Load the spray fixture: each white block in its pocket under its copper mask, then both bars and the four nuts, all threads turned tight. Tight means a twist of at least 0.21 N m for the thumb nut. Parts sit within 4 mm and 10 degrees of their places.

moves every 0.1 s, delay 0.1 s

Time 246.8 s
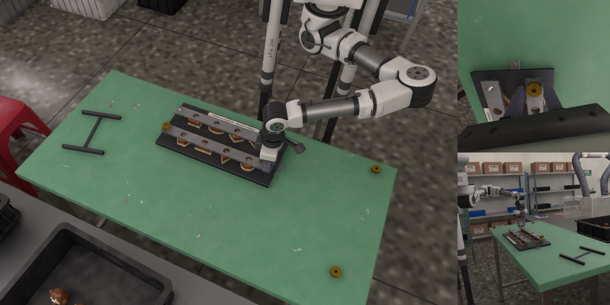C554 R527739408500600501475501403035e615664418

R500500501
hold
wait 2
R500500501500523500500e501498500
R500500501500546500500
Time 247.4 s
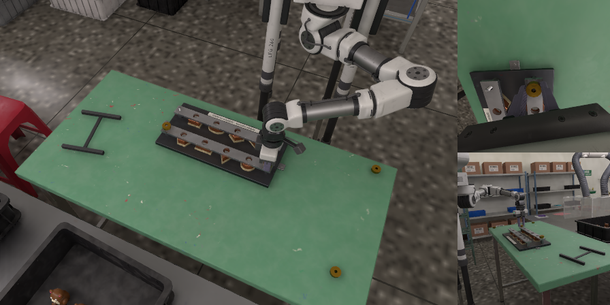C554 R527739408500600501473501404028e615664418

R500500501500559500500
R500500501500559501500e502506500
R500500501500560501500
R500500501500560501500e500504500
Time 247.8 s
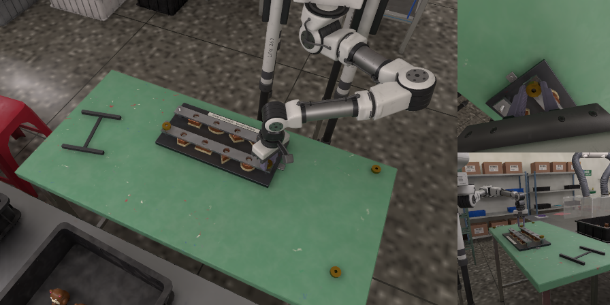C554 R527739408501600500413501451028e616666418

R500500501501560500500
R500500501501559500500e500504499
R500500501501559501500
R500500501500560501500e503504501
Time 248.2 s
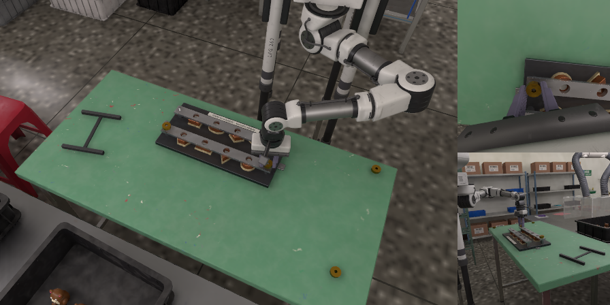C554 R527739408501600500405501531028e616668417

R500500501500560501500
R500500501500560500500e500503500
R500500501501560500500
R500500501501560500500e501503500
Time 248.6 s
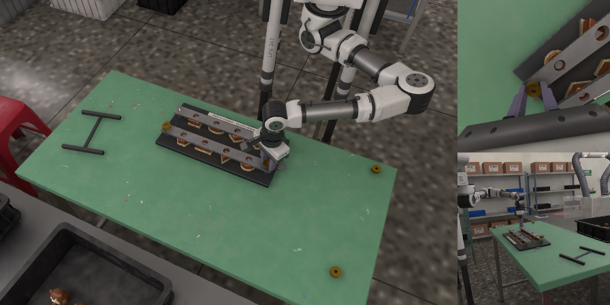C554 R527739408501600499458501591028e616670418

R500500501501560500500
R500500501501560501500e502503501
R500500501501559501500
R500500501501559500500e501503500
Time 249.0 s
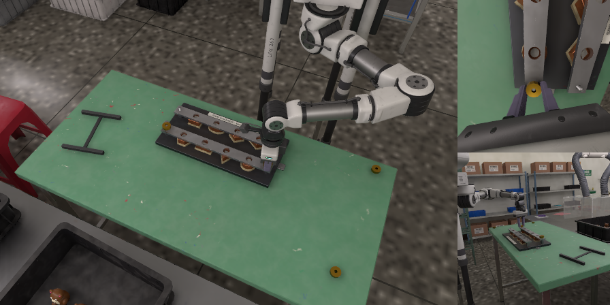C554 R527739408500600499538501592028e617671418

R500500501500559500500
R500500501501560500500e501502500
R500500501501560500500
R500500501501560501500e502502501
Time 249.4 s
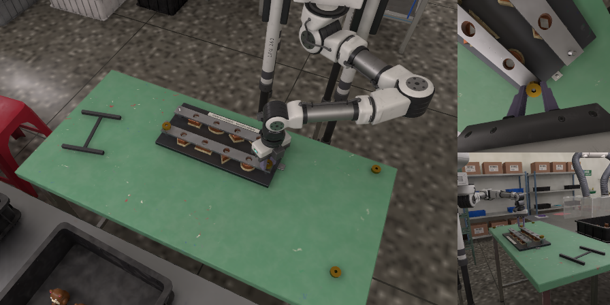C554 R527739408500600499594501535028e617672418

R500500501501559501500
R500500501500559501500e499503500
R500500501500559501500
R500500501501559501500e500502500
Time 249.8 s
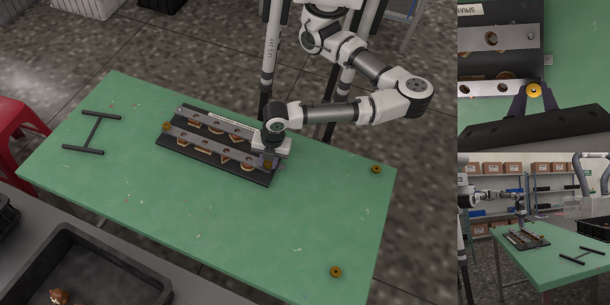C554 R527739408500600500589500455028e617673418

R500500501501560501500
R500500501501556501510e499501500
R500500501501536501508
R500500501501515500500
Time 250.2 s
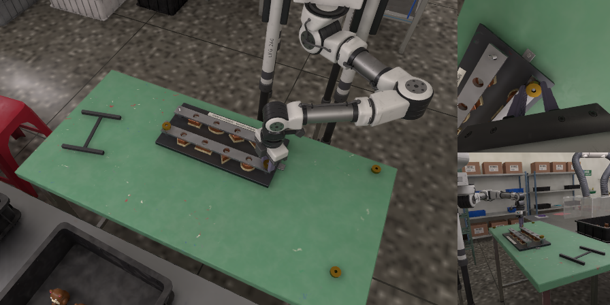C554 R527739408500600500531500405028e617674418

hold
hold
hold
R500500500500496501500
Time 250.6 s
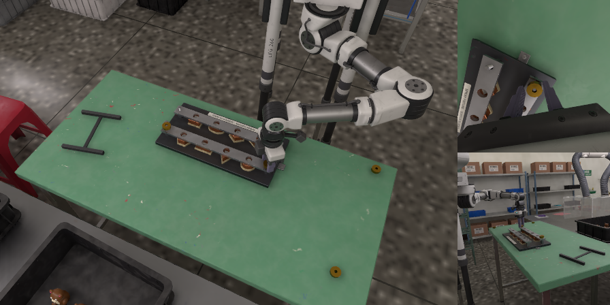C554 R527739408500600501526500403036e617674417

R500500500500477500500
R500500500500457500500
R499500500500445500500e499498500
R500500500500443500500
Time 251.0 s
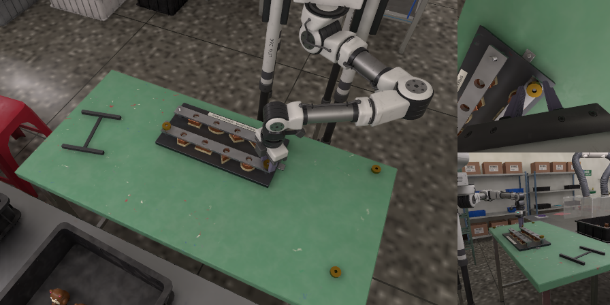C554 R527739408499600501561501421036e617674418

R500500500500442499500e500494500
R500500500500442499500
R500500499500442499500
R500500500500443500500e499498500
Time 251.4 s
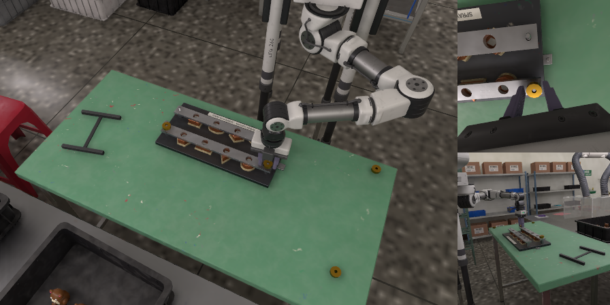C554 R527739408500600500598500479036e617673418

R500500500500443500500
R500500500500442500500e498495500
R500500500500442499500
R500500500500442499500e499494500
